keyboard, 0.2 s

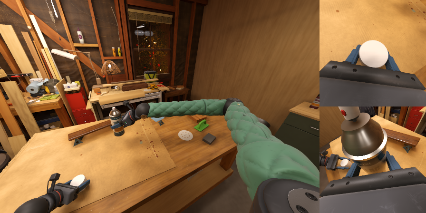R -267 406 531, -87 49 9, 10 0 99, 65. L -418 627 312, 13 59 80, 99 0 -16, 63. Camera 1533, 0 47 88, 100 0 0

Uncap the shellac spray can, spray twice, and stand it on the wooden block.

R> d1 x10 L> f11 x10
